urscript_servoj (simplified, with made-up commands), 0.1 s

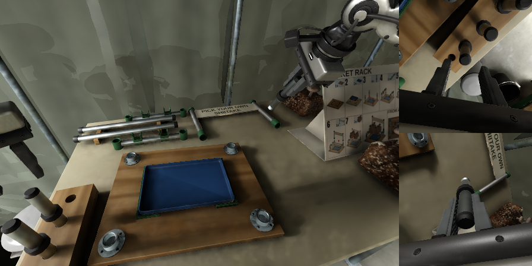R joints 123 72 -103 104 -93 79 -52, 498 -367 251, 52 0 -85, 85 -11 52, 21. L joints 122 59 -105 117 -71 94 -93, 373 242 194, 0 0 -100, -51 86 0, 44. Torso joints 278. Base. Camera 125 -20 426, 78 -18 -60, -23 -97 0
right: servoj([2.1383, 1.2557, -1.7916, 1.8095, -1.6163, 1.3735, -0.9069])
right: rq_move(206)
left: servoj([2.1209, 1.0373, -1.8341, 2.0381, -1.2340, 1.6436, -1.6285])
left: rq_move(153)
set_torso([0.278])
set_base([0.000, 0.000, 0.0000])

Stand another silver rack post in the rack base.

right: servoj([2.1388, 1.2563, -1.7912, 1.8105, -1.6167, 1.3735, -0.9067])
right: rq_move(255)
left: servoj([2.1456, 1.0343, -1.8671, 2.0396, -1.2277, 1.6275, -1.6333])
set_base([0.000, 0.000, 0.0001])
